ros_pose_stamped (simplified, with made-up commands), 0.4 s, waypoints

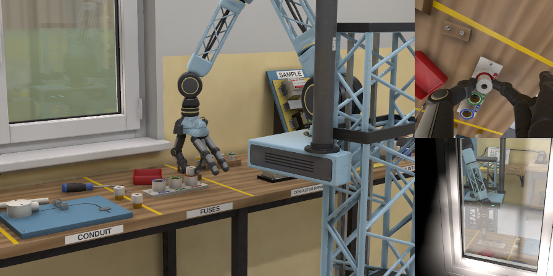R 523 138 71, 0 0 -100, -97 -23 0, 27, tips 0 -25 175, 30 117 163, 0 25 177, -30 117 163. Camera -1005 1473 547, 72 -67 -18, -68 -73 0
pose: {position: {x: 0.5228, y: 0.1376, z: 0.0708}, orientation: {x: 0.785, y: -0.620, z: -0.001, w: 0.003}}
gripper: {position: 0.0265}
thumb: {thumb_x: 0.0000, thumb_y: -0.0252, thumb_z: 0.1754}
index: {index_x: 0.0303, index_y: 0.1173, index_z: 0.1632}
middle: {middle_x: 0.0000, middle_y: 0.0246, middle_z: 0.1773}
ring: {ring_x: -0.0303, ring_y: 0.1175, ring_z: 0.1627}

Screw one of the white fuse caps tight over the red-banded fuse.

pose: {position: {x: 0.5226, y: 0.1376, z: 0.0706}, orientation: {x: 0.493, y: -0.870, z: 0.002, w: 0.001}}
gripper: {position: 0.0118}
thumb: {thumb_x: 0.0000, thumb_y: -0.0043, thumb_z: 0.1665}
index: {index_x: 0.0303, index_y: 0.1042, index_z: 0.1719}
middle: {middle_x: 0.0000, middle_y: -0.0082, middle_z: 0.1633}
ring: {ring_x: -0.0303, ring_y: 0.1045, ring_z: 0.1714}
